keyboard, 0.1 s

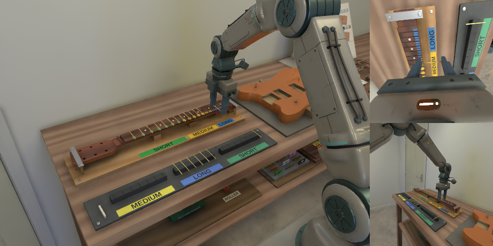R 133 569 877, 0 100 0, 55 0 -84, 50. Base. Camera 650, 2 59 81, 100 -3 0

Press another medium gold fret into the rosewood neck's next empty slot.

> a12 f3 w8 x10
